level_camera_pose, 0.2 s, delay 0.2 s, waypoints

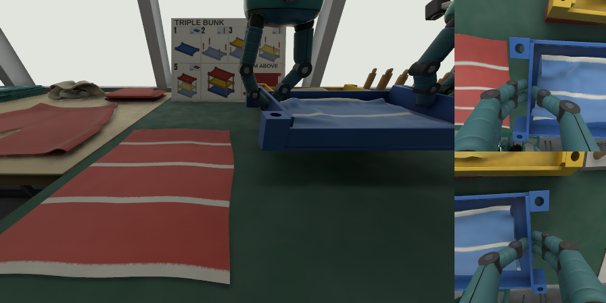R 319 52 243, 0 100 0, 100 0 0, 0, tips 0 -9 144, 12 7 146, -12 7 147. L 65 53 242, 0 100 0, 100 0 0, 0, tips 0 7 145, 12 -9 146, -12 -9 146. Base. Head 0 32. Camera 145, 0 53 85, 100 0 0
R580513311500600500600500500000t500500500i500500500m500500500 L516513310500600500600500500000t500500500i500500500m500500500 B500500500 E500500

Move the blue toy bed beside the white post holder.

R580513311500600500600500501000t500518490i500484493m500483492 L517513310500600500600500500000t500482491i500517492m500517492 B500459500 E498499
